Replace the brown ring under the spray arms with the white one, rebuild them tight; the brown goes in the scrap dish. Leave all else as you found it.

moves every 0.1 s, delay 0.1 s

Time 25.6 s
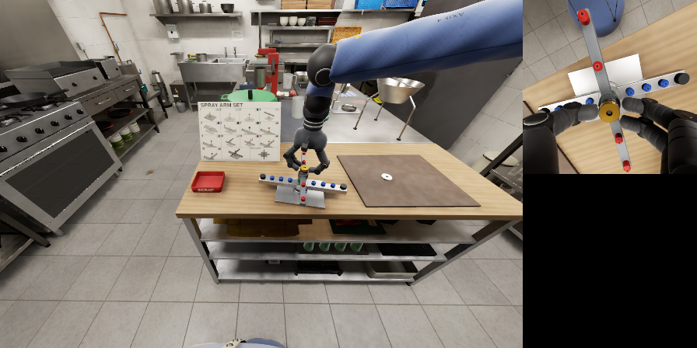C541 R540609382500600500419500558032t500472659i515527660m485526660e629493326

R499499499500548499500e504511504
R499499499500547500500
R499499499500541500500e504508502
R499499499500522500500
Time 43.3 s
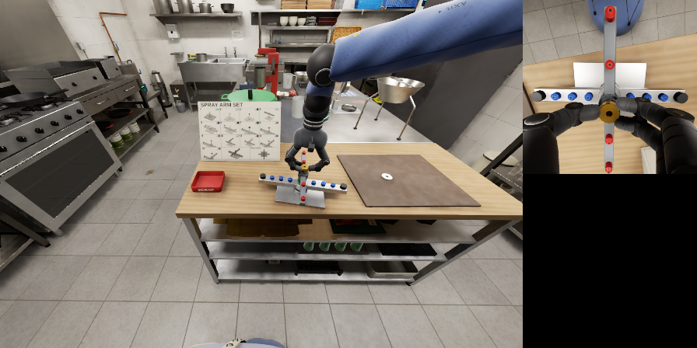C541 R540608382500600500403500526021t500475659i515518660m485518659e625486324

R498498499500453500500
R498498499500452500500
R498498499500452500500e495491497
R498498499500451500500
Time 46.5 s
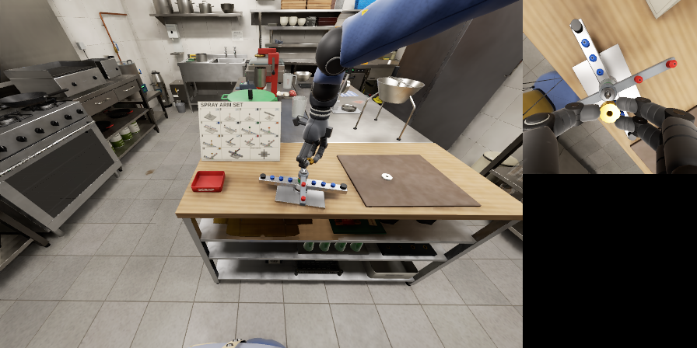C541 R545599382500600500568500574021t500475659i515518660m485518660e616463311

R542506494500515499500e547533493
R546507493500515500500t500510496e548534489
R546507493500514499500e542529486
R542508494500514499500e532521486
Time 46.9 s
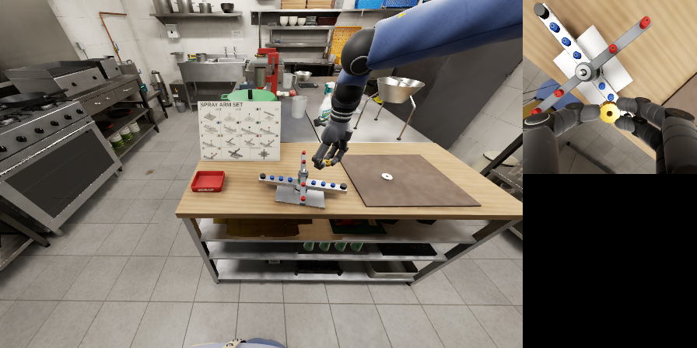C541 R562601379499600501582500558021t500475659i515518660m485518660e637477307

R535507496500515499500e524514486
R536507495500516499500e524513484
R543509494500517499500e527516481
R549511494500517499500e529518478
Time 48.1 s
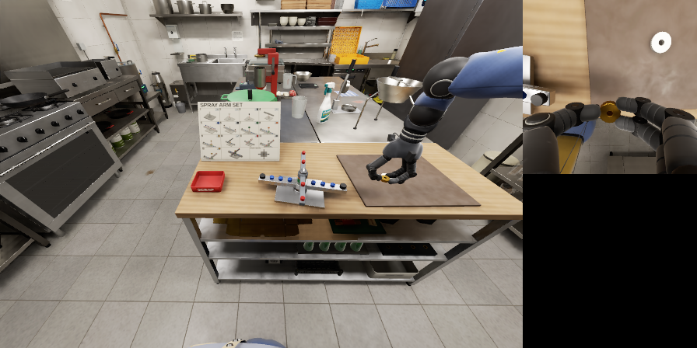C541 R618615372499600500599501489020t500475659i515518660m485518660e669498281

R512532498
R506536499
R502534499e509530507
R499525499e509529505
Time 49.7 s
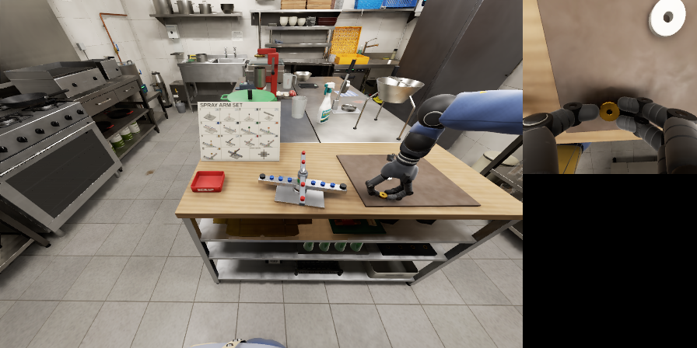C541 R624635371500600501599500484027t500472659i515521660m485521660e675515282

R497459499t500493501
R489456500t500496500e493480499
R480460501t500500499
R467468504
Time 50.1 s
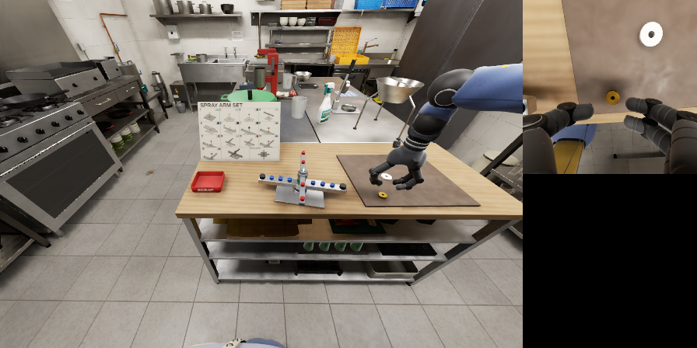C541 R621619372500600501599501484046t500464659i515533661m485533660e674509279

R457477505
R450483505499501499500e478483526
R448485505e476483527
R447485505500501500500e476486527
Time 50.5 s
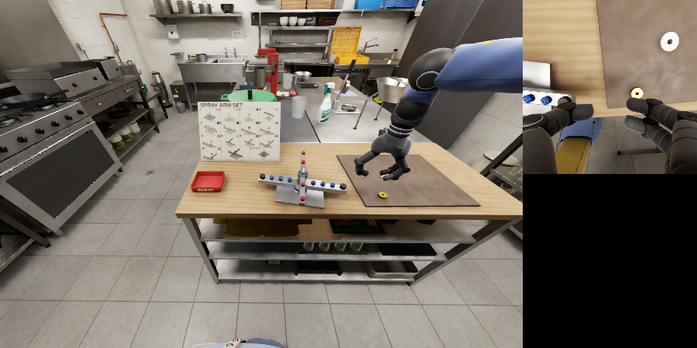C541 R603610374501600501599499483046t500465658i515533661m485533660e667500288

R447486504500501501500e476488526
R447486505500501501500e475488526
R447486505e472488527
R447488505500501501500e472490527
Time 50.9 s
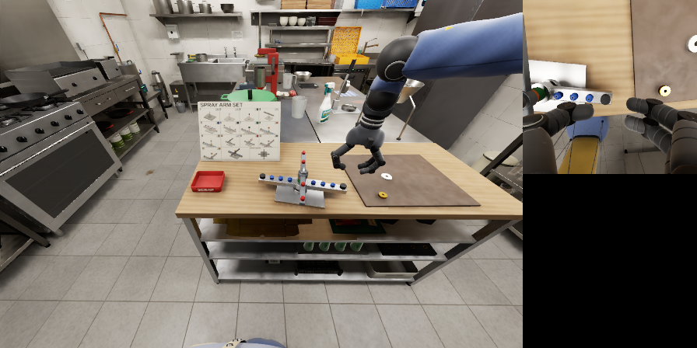C541 R580604377501600501598499482046t500465658i515533661m485533660e655493300

R447490505500501501500e471492527
R446494506e468494529
R446497506500501501500e467497529
R451499505e470499526
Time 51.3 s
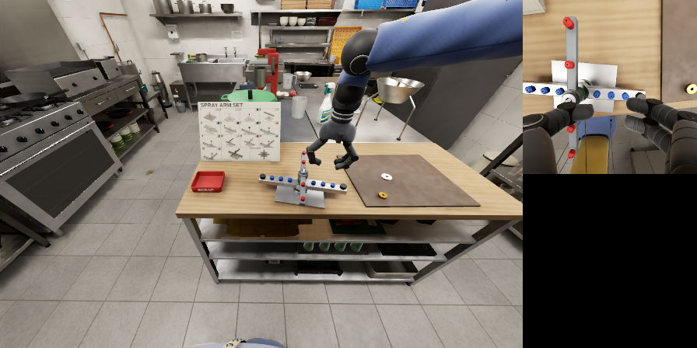C541 R558601380501600500598499480046t500465658i515533661m485533660e641488312

R457500503
R468500502
R479499501500501500500
R489499500
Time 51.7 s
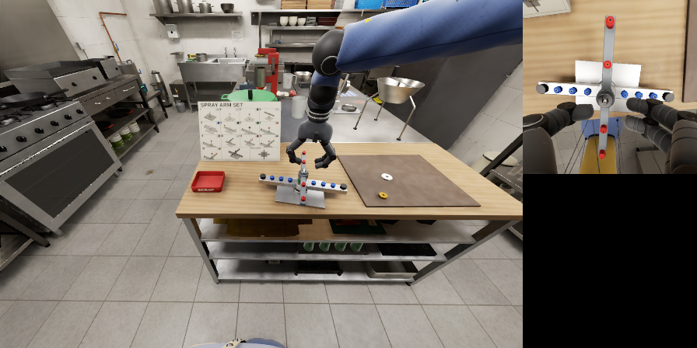C541 R543602382500600500598500480046t500465658i515533660m485533660e629487322

hold
hold
hold
R499507500
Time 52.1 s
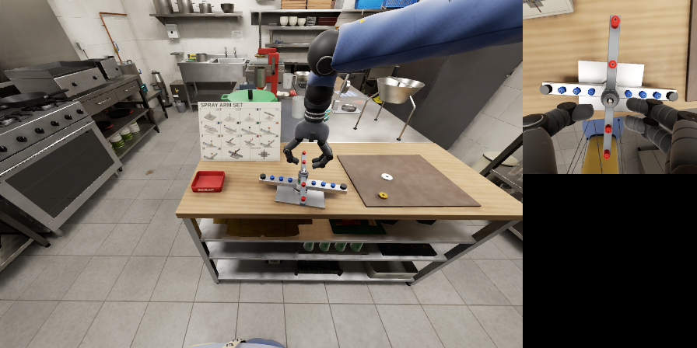C541 R540602382500600500598500479046t500465658i515533661m485533660e627487323

R499517500
R499525500
R499528500e503516508
R499523499e503513506
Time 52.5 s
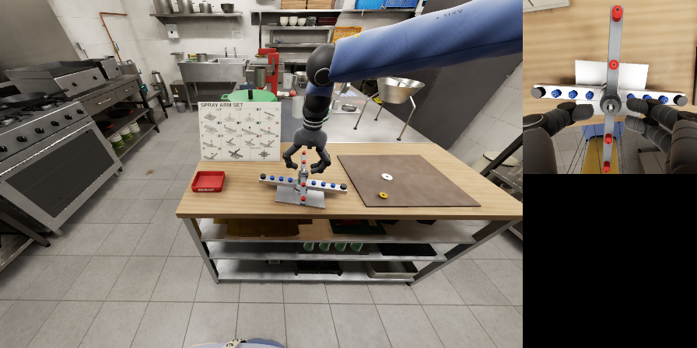C541 R540610382500600500598500479046t500465658i515533661m485533660e627491326

R499514498e503510504
R499505499e503506502
Re503504500
hold
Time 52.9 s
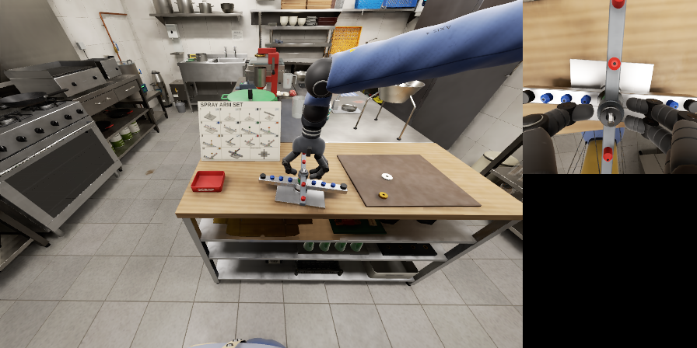C541 R540616382500600500598500479046t500465658i515533660m485533660e627494328

hold
Rt500504500i500495500m500495500
hold
Ri500495500m500495500
Rt500505500i500495500m500495500
Ri500495500m500495500
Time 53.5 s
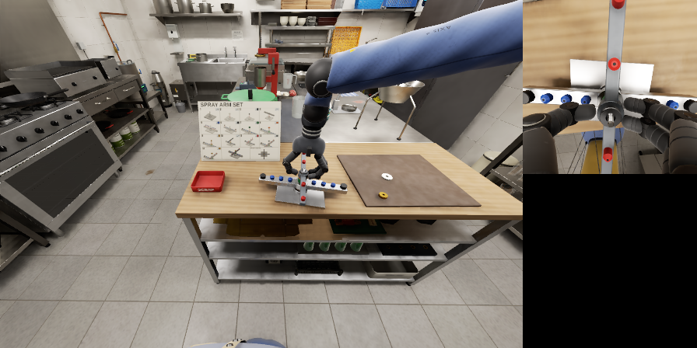C541 R540616382500600500598500479038t500468658i515529660m485529660e627494328

Rt500504500i500495500m500495500
Rt500499500i500499500m500499500
Rt500502498i500497498m500497498
Rt500506497i500495497m500495497
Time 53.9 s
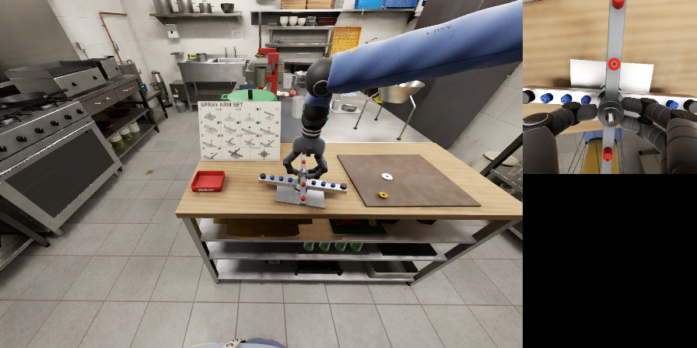C541 R540615382500600500598500479033t500470659i515525661m485526661e627494328

Rt500509496i500493497m500493497
hold
Rt500509497i500492497m500492497
R499497499
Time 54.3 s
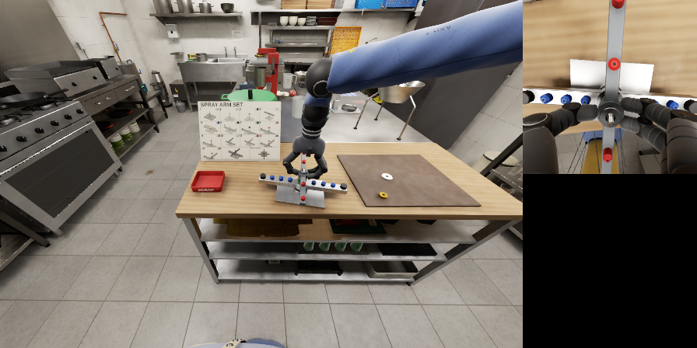C541 R540616382500600500598500479031t500472658i515525660m485525660e627494328

R499490499
R499481499
R499472499
R499466499
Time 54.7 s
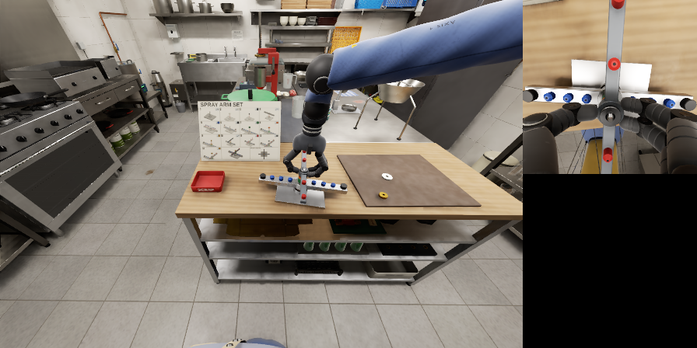C541 R540612382500600500598500479031t500472658i515525660m485525660e627492327

R503467500e503484488
R509472500500500500500e506487487
R520483502e514495486
R532494503e516492481
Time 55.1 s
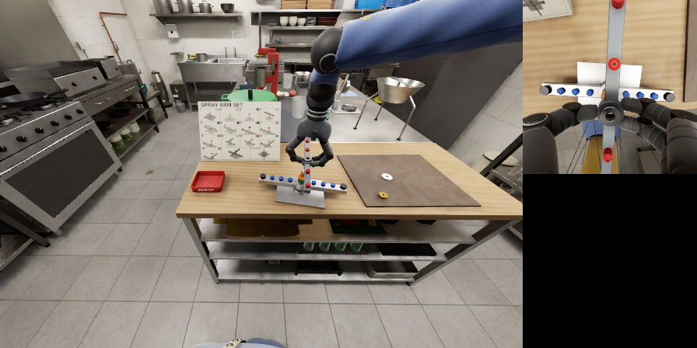C541 R542599383500600501598500479031t500472658i515525660m485525660e629486321

R543501504e518490477
R549501505e524497477
R552502505e528506479
R553503506e528510480
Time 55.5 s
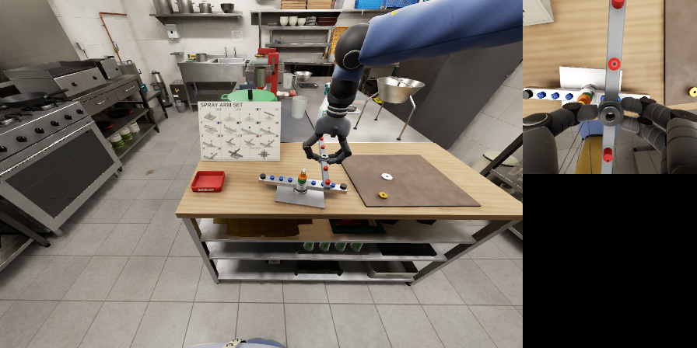C541 R560599384500600500598500479031t500472658i515525660m485525660e637483312

R552505506e526511481
R552506506e524511482
R550510506e524516486
R550516505e526524489
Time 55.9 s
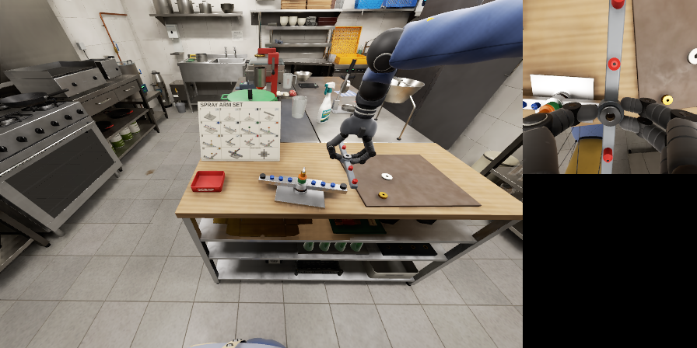C541 R580601387499600500598501479031t500472658i515525660m485525660e648487303

R548521505e524524490
R546524505e519521491
R541526504e516519493
R533529503e513520497
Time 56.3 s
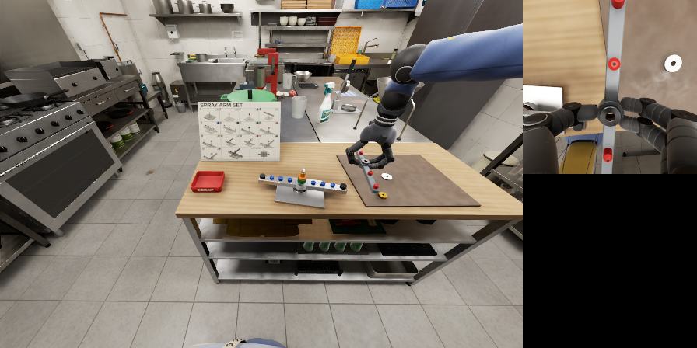C541 R605611389499600500598501479031t500472658i515525660m485525660e658496298

R520535502e510522503
R509541501e507525508
R502538500e507527509
R499530499501500500500
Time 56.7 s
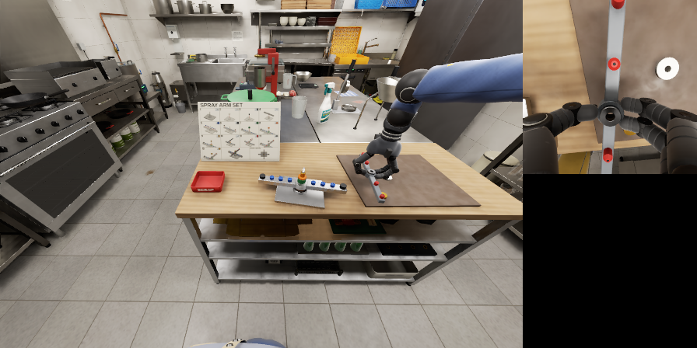C541 R615624390500600500598500479031t500472658i515525660m485525660e662504299

R499519499
R499511499e505517502
R498504499
hold
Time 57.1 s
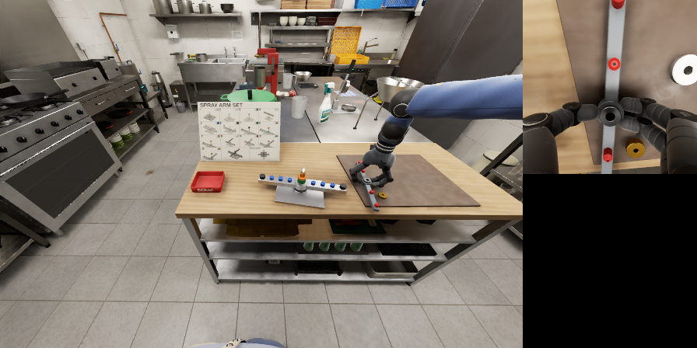C541 R615637391500600500598500479031t500472658i515525660m485525660e664512301

hold
Rt500506498i500494498m500494498
Rt500502499i500498499m500498499
Rt500499500i500501500m500501500
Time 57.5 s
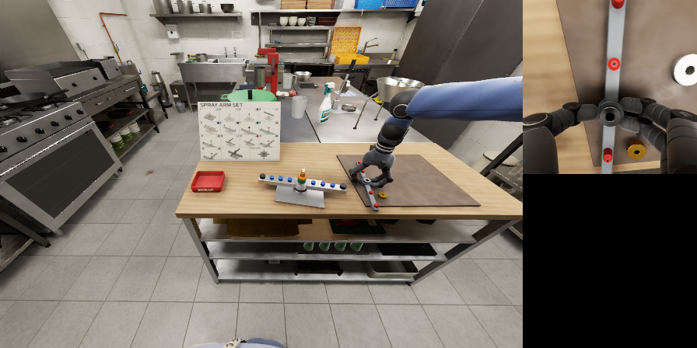C541 R615637391500600500598500479031t500472658i515525660m485525660e664513301

R499498499t500498500i500502500m500502500
R499492499t500497500i500504500m500503500
R499483499t500496500i500504500m500504500
R498469499t500494500i500507500m500506500
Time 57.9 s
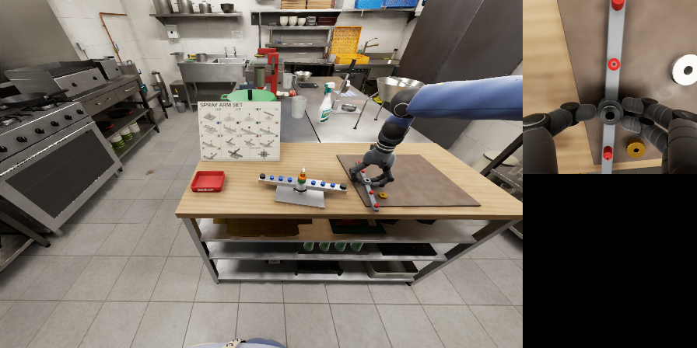C541 R615635390500600500598500479037t500469658i515528660m485528660e664513300

R497459499t500497500i500505500
R491458498
R486462498e492482500
R483473498499503500500t500500501
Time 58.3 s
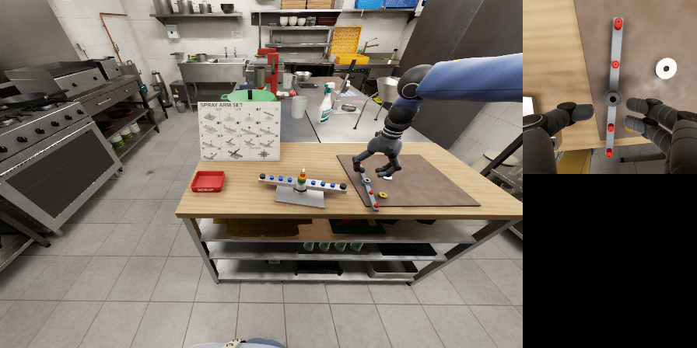C541 R613619390500600501598501479046t500465658i515533660m485533660e664507297

R483482498499508500500
R484489497499513500500
R483491497500516500500
R480492497500517500500
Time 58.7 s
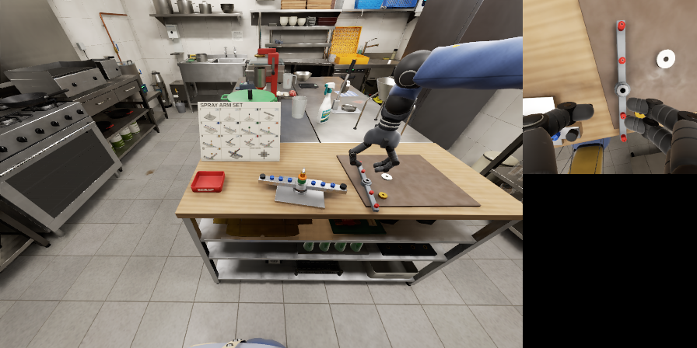C541 R607613390500600500594500465046t500465659i515533660m485533660e661502298

R476491497500516500500
R472491496500516500500e491496509
R470490495500517500500e486487509
R470490495499518500500e482481509
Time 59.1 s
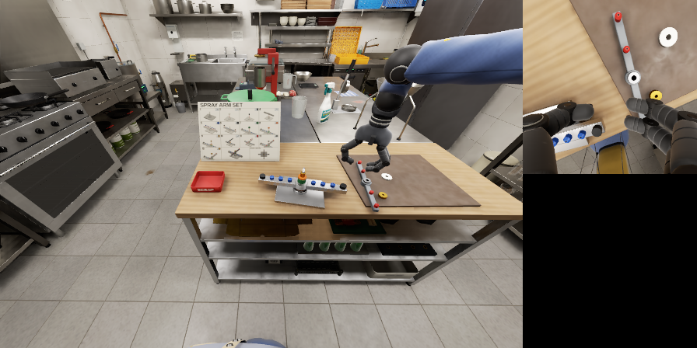C541 R596609388500600501582500443046t500465659i515533660m485533660e658500301

R469489495500518500500e485487509
R469490495500518500500e489495510
R470490496500518501500e490498511
R472491496500517501500
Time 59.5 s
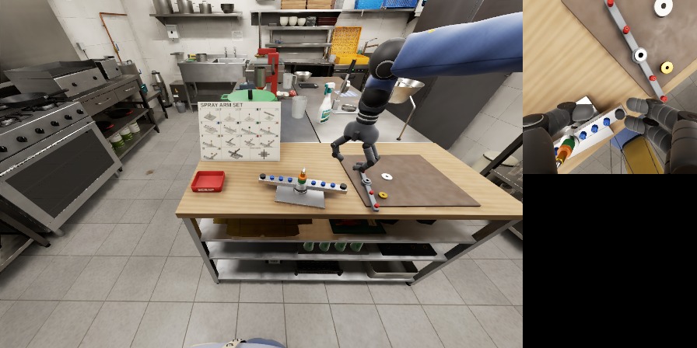C541 R585606387500600501566500425046t500465659i515533660m485533660e652494305

R473492496500516500500
R475492496500516500500e486491508
R476493497499517500500e484484505
R476493496500517500500e485489506
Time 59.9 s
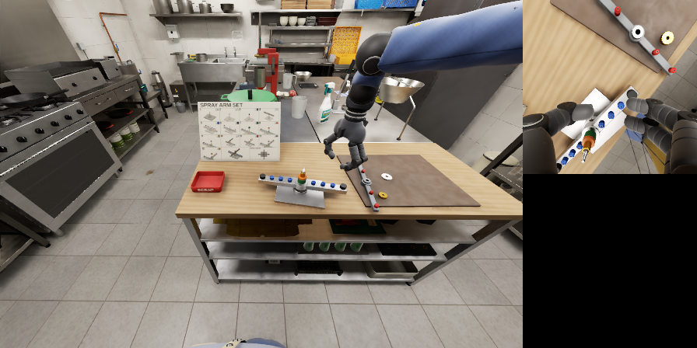C541 R572603386500600501542500409046t500465659i515533660m485533660e646491309

R473494496500516500500e488496509
R468496495500515501500e487500513
R464498495500516501500e484501516
R465499496500517500500
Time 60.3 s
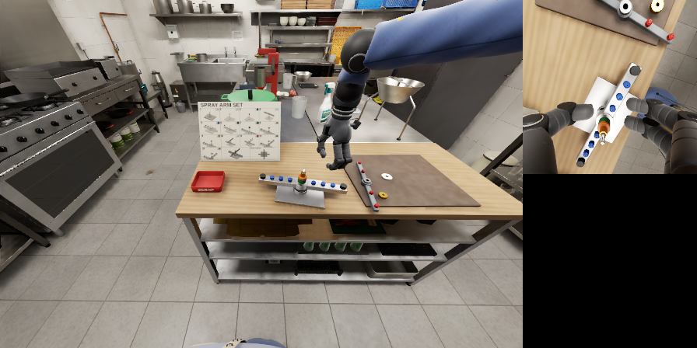C541 R562601385500600501522500402046t500465659i515533660m485533660e639487313

R467499496500517500500
R468499495500518501500
R470500495500517501500
R476500496500514500500
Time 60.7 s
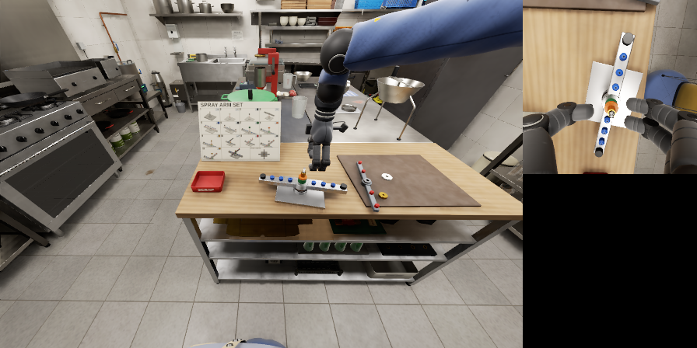C541 R546601383500600501492501400046t500465659i515533660m485533660e632487320

R481500497500511500500
R489499498
hold
hold
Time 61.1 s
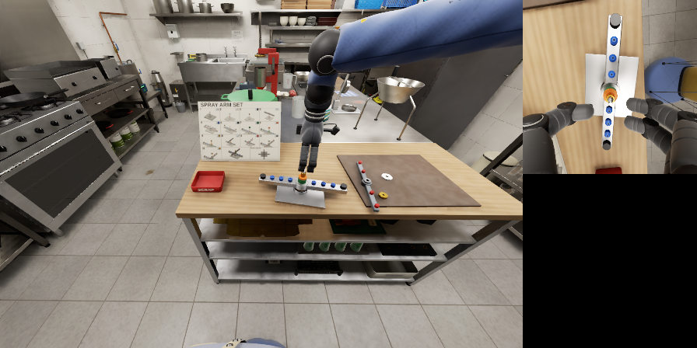C541 R540601383500600501479501402046t500465659i515533660m485533660e628488324

R499499499500500500500
hold
R499503499i500499500m500499500e500501501
R500510499t500503499i500497499m500497499
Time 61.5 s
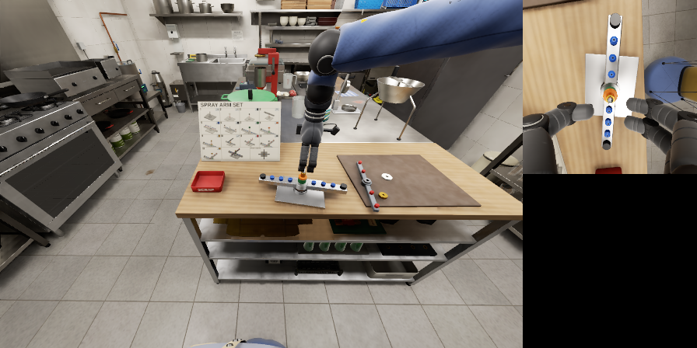C541 R540602383500600501479500402046t500465659i515533660m485533660e628488324

R500520499t500500501i500499500m500499500
R499530499t500503499i500497499m500497499
R499533499t500501500i500499500m500499500
R499531499e501518510
